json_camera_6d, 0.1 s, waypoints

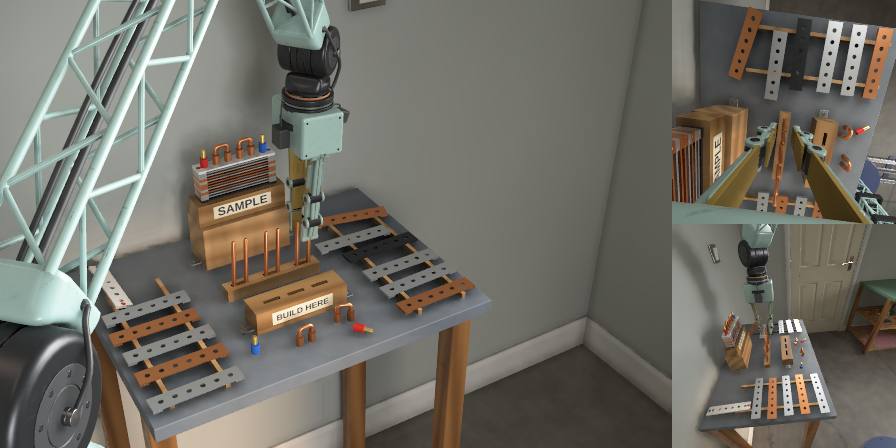R -60 -2 1656, -4 86 51, 49 47 -74, 30. Base. Camera 1795, -1 -85 -53
{"arm": {"position": [-0.060, -0.002, 1.656], "rotation": [0.871, -0.218, 0.441, 0.490, 0.466, -0.737], "gripper": 0.030}, "base": [0.000, 0.000, 0.000]}

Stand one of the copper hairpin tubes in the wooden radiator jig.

{"arm": {"position": [-0.060, -0.002, 1.656], "rotation": [0.874, -0.216, 0.435, 0.484, 0.467, -0.740], "gripper": 0.000}, "base": [0.000, 0.000, 0.000]}
